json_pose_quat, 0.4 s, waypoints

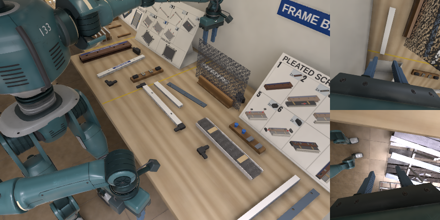R 524 -44 938, 1 0 -100, 100 9 1, 58. L 234 751 1012, -1 0 -100, -27 -96 0, 40. Base. Camera 764 -184 1577, -47 54 -70, 75 66 1
{"right": {"position": [0.524, -0.044, 0.938], "rotation": [0.006, 0.675, 0.738, 0.002], "gripper": 0.058}, "left": {"position": [0.234, 0.751, 1.012], "rotation": [0.001, 0.991, -0.135, -0.003], "gripper": 0.040}, "base": [0.000, 0.000, 0.000]}

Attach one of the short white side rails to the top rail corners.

{"right": {"position": [0.524, -0.043, 0.938]}, "left": {"position": [0.234, 0.755, 0.892], "rotation": [-0.002, 0.991, -0.136, -0.003]}}
